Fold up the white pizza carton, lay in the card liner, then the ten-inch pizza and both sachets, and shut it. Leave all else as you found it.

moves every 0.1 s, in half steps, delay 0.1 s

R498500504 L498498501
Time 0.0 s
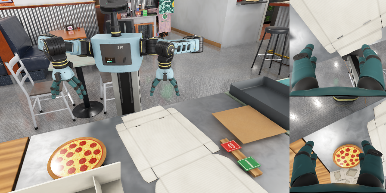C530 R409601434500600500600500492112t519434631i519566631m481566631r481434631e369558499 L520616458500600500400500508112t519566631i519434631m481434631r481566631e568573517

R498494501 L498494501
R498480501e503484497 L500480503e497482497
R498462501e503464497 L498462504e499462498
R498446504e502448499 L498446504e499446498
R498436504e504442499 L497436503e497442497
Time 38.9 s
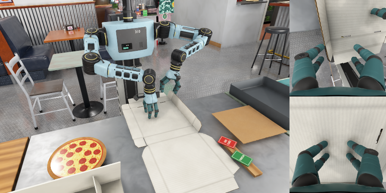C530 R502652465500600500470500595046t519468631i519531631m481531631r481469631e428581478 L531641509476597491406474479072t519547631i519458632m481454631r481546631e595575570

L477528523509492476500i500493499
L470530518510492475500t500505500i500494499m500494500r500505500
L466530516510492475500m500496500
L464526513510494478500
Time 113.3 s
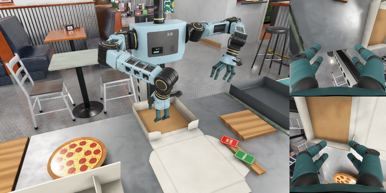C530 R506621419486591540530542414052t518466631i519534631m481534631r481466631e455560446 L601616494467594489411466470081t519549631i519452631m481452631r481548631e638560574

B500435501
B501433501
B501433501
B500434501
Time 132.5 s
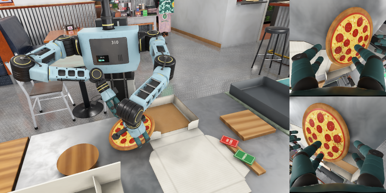C530 R462637443548582468470549582077t518453631i519547631m481546631r481453631e366570441 L486634399502587549444460572078t519547631i519453631m481453632r481547631e518576441

R520542493e523526496 L506544522
R522532486e523518496 L498534528
R520520480e517508495 L492522531
R517508480499500498500e513502497 L490510528
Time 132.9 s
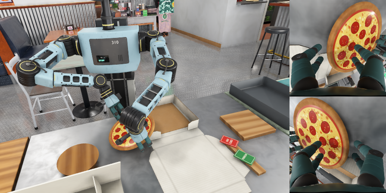C530 R466645442548582468470549582077t518453631i519547631m481547631r481453631e370575440 L488642402502586550444460572078t519547631i519453631m481453632r481547631e520580442

R513500481e507496496 L489504523
R510498484e507492496 L489500521
R508498485 L490500519
R508498485 L490498519
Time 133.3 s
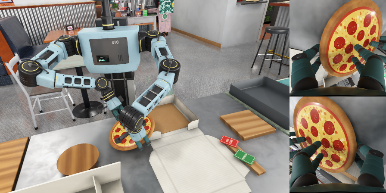C530 R468646438548582468470549582078t518453631i519547631m481548631r481453631e372575440 L486644406502587550444460572079t519547631i519453631m481453631r481547631e524582443

R508494488498502504500 L493496517498500504500
R506490492495502510500i500495501m500495501 L495492512496500511500i500505501m500505500
R503484495492500515500i500493501m500493501 L497488508496500517500i500508501m500507500
R503480497490500519500i500491501m500491501 L499486508494500521500i500510502m500509501
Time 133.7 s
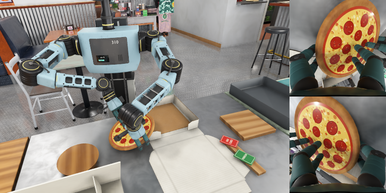C530 R469645437546583468469549582084t518453631i519553630m481553630r481453631e374574439 L485643408500587549445460573085t519547631i519446630m481447630r481547631e527582444

R503476497490500525500i500489501m500489501 L501484507493500525500i500512502m500510501
R503474497490500528500i500488501m500488501 L501482507490500528500i500512501m500511501
R506472498488502529500i500488501m500488501 L501480507491500529500i500513501m500511501
R506472498488502526500i500488501m500488501 L501480507493500528500i500513501
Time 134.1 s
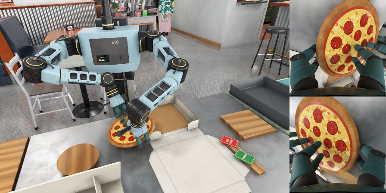C530 R469642437535587464462548579082t518453631i519552630m481551630r481453631e381569437 L485641408488589544450456575083t519547631i519448631m481450630r481547631e534582447

R504470499490500519500i500488501m500488501 L499476508494500521500i500513501m500510501
R503470497i500488501m500488501 L497474508i500513501m500510501
R500466497i500488501m500488501e506476498 L495468507m500510501
R499464496m500488501e500476500 L495466507i500512501m500510501
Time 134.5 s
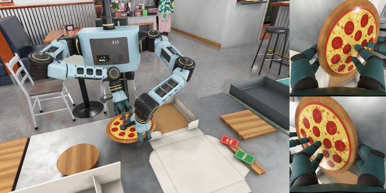C530 R470637437524588460456547577079t518453631i519549631m481549631r481453631e388565436 L486637408477589540456454577080t519547631i519451631m481452631r481547631e540582450

R499468496i500489501m500488501e497478500 L495470507i500512501e500488497
R500476494 L495476507e499492496
R502486496 Le497500497
L495492507
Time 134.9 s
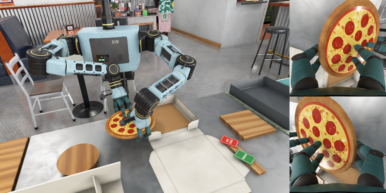C530 R469632437523589460456547577077t518453631i519546631m481546631r481453631e387562436 L486632408477589540456454577078t519547631i519453631m481454631r481547631e541580450

Ri500491500
hold
Ri500492500 Lm500507500
Ri500493500m500491501
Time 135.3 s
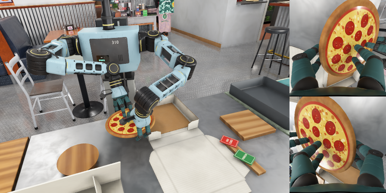C530 R470632437523588460456547577075t518453631i519545631m481545631r481453631e387561436 L486631408477589540456454577077t519547631i519454631m481454631r481547631e541580450

R503496500i500494500m500492501 L501498510500498500500
R508494503499496498500 L510496518500496500500i500508500m500506500
R515492511499492498500i500495500m500493500 L521494527500492500500m500505500
R523490517499488498500i500496500 L532492533503488500500i500507500
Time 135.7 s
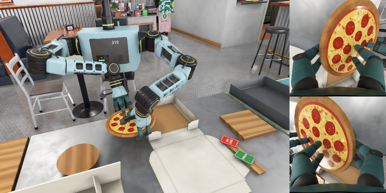C530 R470632437524588460455547576075t518453631i519544631m481545632r481453631e388561436 L487631409476589540455454576076t519547631i519455631m481455631r481547631e543580450

R531490523500484500500m500493500 L541490541503484500500i500506500m500504500
R538488528500480500500i500497501 L553490549501480502500
R544486536499476498500m500494500 L566488560500476500500i500505501m500503501
R553486542499472498500 L576488569501472502500
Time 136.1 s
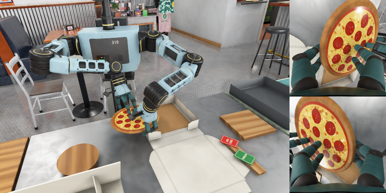C530 R475630441527589462448546572075t518453631i519545631m481545631r481453631e391561436 L494630414473589537448454572076t519547631i519455631m481455631r481547631e552580457

R558488545499468498500i500497500 L583488576503470500500i500505501m500503501
R563490548500466500500m500495500 L590490581503468500500i500505500m500503500
R565492550499466498500i500498500 L589492584503466500500i500505500m500503500
R565494547499466498500e553498509 L588494582503466500500
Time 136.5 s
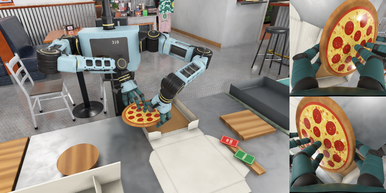C530 R485629449533589468436546562076t518453631i519545631m481546631r481453631e399561436 L508628426466589532436454562077t519547631i519454632m481454632r481547631e567577474

R561496545499468498500i500498500m500495500 L581496578503468500500i500504500m500502500
R556498539499470498500i500498500 L573500571502472499500
R547500533500474497500i500499500 L563502562502476499500
R541500528502478499500 L550500551500480500500i500504500m500502500
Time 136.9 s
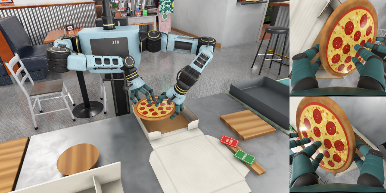C530 R496628456539588474426547548076t518453631i519546631m481546631r481453631e408561438 L523628439461588525426453548077t519547631i519454631m481454631r481547631e576569494

R531500523502484499500 L540500542501484502500i500504500
R526500520499486498500m500496501 L530500535501488502500
R518500514499490498500 L521500527502492499500m500502500
Ri500499500 L510500515502494499500i500504500
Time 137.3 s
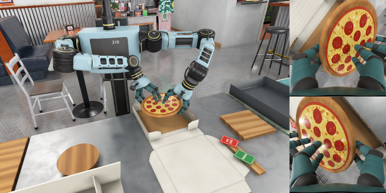C530 R502629461542588479421547540077t518453631i519546631m481546631r481453631e413562439 L531629446458588520421453540077t519547631i519454631m481454631r481547631e578563506

Li500503500
Rm500495500 Lm500502500
hold
Ri500499500
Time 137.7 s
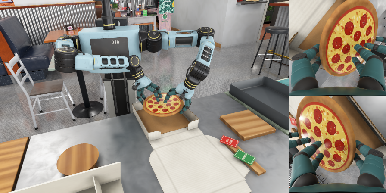C530 R504629462542588480420547537077t518453631i519546631m481547631r481453631e414562440 L532629448457588520420453537077t519547631i519454631m481453631r481547631e578561508

R498502501m500496500 L497502503i500503500
R498532501 L497530503
R498562501 L497562503m500501500
R498578501 L497580503
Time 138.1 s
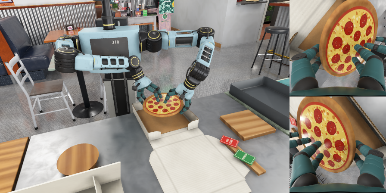C530 R504630462542588480420547537077t518453631i519547631m481546631r481453631e414563440 L532630448458588520420453537078t519547631i519454631m481453631r481547631e578562508

R498576501t500499500i500500499m500497500 L498578501i500502500r500501500
R498558501501500502500 L500560503497500497500
R497538503503500503500t500498500i500502500m500498500r500498500 L497540503496500495500t500502500i500501500m500500501r500502500
R494522502505500509500m500498500 L500522503494500490500i500500501m500499500
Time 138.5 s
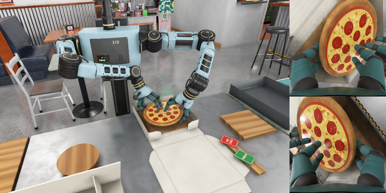C530 R504644462542588480420547537079t518453631i519547631m481547631r481453631e415570441 L532643448457588520420453537078t519547631i519453631m481453631r481547631e577565504

R494510502506500513500t500497499i500503500m500501500r500497499 L500512500492500485500t500503500i500498501m500498500r500503500
R495506504507500517500i500502500e519490507 L501506502491500481500m500498500
R495504504507500517500t500498500i500503500m500502500r500498500 L500504500491500481500i500498500m500497500r500503500
R495504504508500515500 L503504500492500485500t500501500i500497500
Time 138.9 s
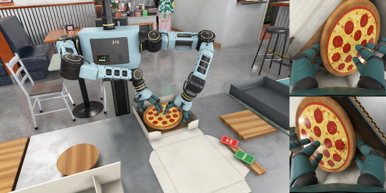C530 R503647462536592483417540539083t518450631i519549631m481549631r481450631e417571442 L533647448464592517417460539082t519550631i519452632m481451631r481549631e577565504

R495502504505500512500t500499500i500503500m500502500r500498500 L503502500494500490500t500501500i500497500m500498500
R495502504505500509500 L503502500495500491500t500501500i500497500r500501500
R494500502504500507500t500499500i500503500m500503500r500498500 L500502500496500493500t500502500i500496500m500498500r500502500
R494502502504500507500i500501500 L500502500496500493500
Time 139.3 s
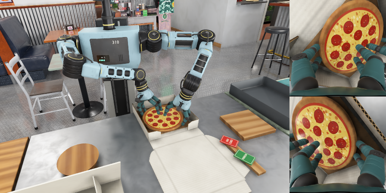C530 R503648462529595487414532540087t518448631i519552631m481550631r481449631e420570442 L534647448471595513414468540086t519551631i519449632m481449631r481551631e577565505

R494502502504500507500t500498500i500501500m500502500 L500502500496500493500i500496499m500498500
R495502504504500507500t500499500r500499500 L503502500498500491500t500501500i500496499
R495498504504500507500 L503498500498500491500
R491482505 L506482498
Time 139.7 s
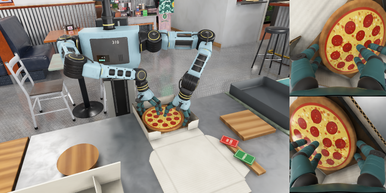C530 R502648462524596489413527541090t518447631i519553631m481553631r481447631e420570443 L534648447476596511413473541091t519553631i519446631m481447631r481553631e577565505

R484462506500500503500t500501500i500498500m500499500r500501500 L512462495i500501500
R475434511497500497500t500505501i500492501m500493501r500507501 L519434491500500503500t500496501i500507502m500506501r500494501
R469414516496500493500t500501500i500499500m500499500r500501500 L525412489502500506500t500498500i500505500m500502500r500498500
R471410515495500491500t500504501i500494501m500494501r500506501 L525410489505500509500t500497500i500505500m500504500r500496500
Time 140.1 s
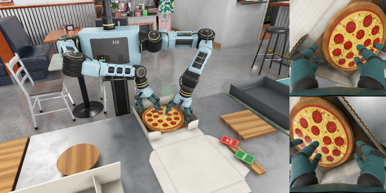C530 R500643463523597490412525541086t518448631i519551631m481551631r481448631e419567442 L536643446478597510412475541090t519552631i519446631m481448632r481552631e578563506

R475418511495500491500t500499500i500499500m500500499r500499500 L519418491505500512500i500502499m500501499r500500499
R481426509495500491500t500504500i500494500m500494500r500505500 L516426494505500512500t500498500i500503500m500504500r500496500
R485434508495500491500t500500499i500502499m500502499r500499499 L513432494505500512500t500500499i500499500m500499500r500501500
R488454508496500493500m500502500 L510452496i500499500m500499500
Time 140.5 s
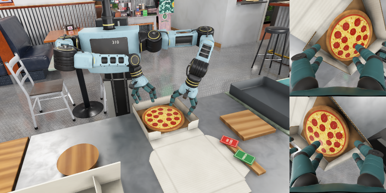C530 R495628465528595487414531540080t518451632i519547632m481547631r481451632e413560439 L540628444472595513414469540082t519550631i519451631m481451631r481549631e578560509

Ri500504500 Lt500501500
Rt500499500m500502500
hold
hold
